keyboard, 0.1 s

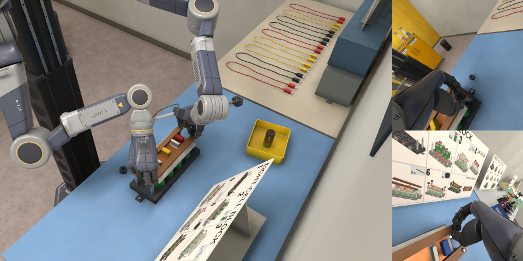R -88 775 536, 1 100 0, 11 0 -99, 17, tips 14 31 124, 24 62 125, 7 65 125, -10 43 56, -22 41 51. L 33 774 717, 0 100 0, 47 -1 -88, 17, tips 15 -30 124, 24 -62 125, 7 -63 125, -10 -43 56, -22 -42 51. Base. Camera 889, 4 73 68, 100 -5 0

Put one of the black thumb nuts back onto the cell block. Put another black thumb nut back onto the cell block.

R> x15 thumb 0 -4 2 index 0 1 0 middle 0 2 1 L> x15 thumb 0 4 1 index 1 -2 1 middle 0 -1 1
